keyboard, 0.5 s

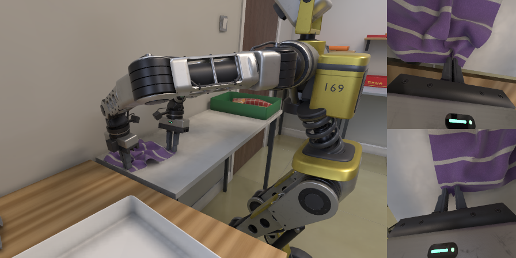R -81 398 839, -9 98 -15, -86 0 51, 17. L -220 398 706, 8 99 11, 79 1 -61, 3. Base. Camera 413, 0 35 94, 100 -1 0

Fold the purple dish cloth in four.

R> a2 w1 x7 L> x3
